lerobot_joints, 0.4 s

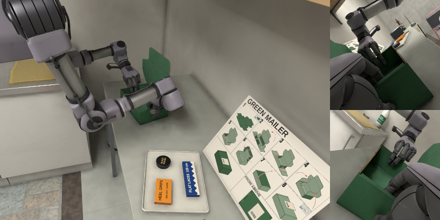R joints 10 -3 92 48 -95 -81, 443 -90 46, 3 24 -97, 3 97 25, 17, tips 15 31 124, 22 63 126, 5 63 125, -11 40 66, -27 38 60. L joints 11 8 85 70 -93 -87, 442 131 45, 2 -42 -91, 3 91 -42, 16, tips 14 -34 125, 22 -65 125, 5 -65 124, -12 -41 59, -27 -39 55. Torso joints 595. Base. Camera -20 -855 722, 46 66 -59, 85 -53 7
{"right_j1.pos": 9.8, "right_j2.pos": -3.3, "right_j3.pos": 91.9, "right_j4.pos": 48.0, "right_j5.pos": -94.9, "right_j6.pos": -80.5, "right_grip.pos": 18, "right_thumb_x.pos": 14.7, "right_thumb_y.pos": 30.8, "right_thumb_z.pos": 124.3, "right_index_x.pos": 21.9, "right_index_y.pos": 63.0, "right_index_z.pos": 125.7, "right_middle_x.pos": 5.0, "right_middle_y.pos": 62.9, "right_middle_z.pos": 125.1, "right_ring_x.pos": -11.3, "right_ring_y.pos": 39.6, "right_ring_z.pos": 65.9, "right_little_x.pos": -27.1, "right_little_y.pos": 37.9, "right_little_z.pos": 59.7, "left_j1.pos": 11.4, "left_j2.pos": 7.6, "left_j3.pos": 84.6, "left_j4.pos": 69.8, "left_j5.pos": -93.4, "left_j6.pos": -87.0, "left_grip.pos": 17, "left_thumb_x.pos": 14.4, "left_thumb_y.pos": -33.7, "left_thumb_z.pos": 124.6, "left_index_x.pos": 22.0, "left_index_y.pos": -64.5, "left_index_z.pos": 124.6, "left_middle_x.pos": 5.0, "left_middle_y.pos": -65.4, "left_middle_z.pos": 124.0, "left_ring_x.pos": -11.6, "left_ring_y.pos": -41.2, "left_ring_z.pos": 59.0, "left_little_x.pos": -27.3, "left_little_y.pos": -38.6, "left_little_z.pos": 54.7, "t1.pos": 595.4, "forward.pos": 0.0, "left.pos": 0.0, "turn_left.pos": 0.0}

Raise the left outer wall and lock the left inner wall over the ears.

{"right_j1.pos": 10.2, "right_j2.pos": -4.0, "right_j3.pos": 89.6, "right_j4.pos": 46.6, "right_j5.pos": -95.4, "right_j6.pos": -80.8, "right_grip.pos": 18, "right_thumb_x.pos": 14.8, "right_thumb_y.pos": 31.5, "right_thumb_z.pos": 124.4, "right_index_x.pos": 22.1, "right_index_y.pos": 62.9, "right_index_z.pos": 125.8, "right_middle_x.pos": 5.0, "right_middle_y.pos": 62.7, "right_middle_z.pos": 125.1, "right_ring_x.pos": -11.3, "right_ring_y.pos": 42.7, "right_ring_z.pos": 75.6, "right_little_x.pos": -27.2, "right_little_y.pos": 37.9, "right_little_z.pos": 59.8, "left_j1.pos": 11.4, "left_j2.pos": 4.3, "left_j3.pos": 89.0, "left_j4.pos": 59.3, "left_j5.pos": -97.0, "left_j6.pos": -82.4, "left_grip.pos": 1, "left_thumb_x.pos": 15.8, "left_thumb_y.pos": -45.4, "left_thumb_z.pos": 121.6, "left_index_x.pos": 22.0, "left_index_y.pos": -63.5, "left_index_z.pos": 124.1, "left_middle_x.pos": 5.0, "left_middle_y.pos": -65.5, "left_middle_z.pos": 124.0, "left_ring_x.pos": -11.6, "left_ring_y.pos": -41.4, "left_ring_z.pos": 61.0, "left_little_x.pos": -27.3, "left_little_y.pos": -38.6, "left_little_z.pos": 55.7, "t1.pos": 594.4, "forward.pos": 0.0, "left.pos": 0.1, "turn_left.pos": 0.0}
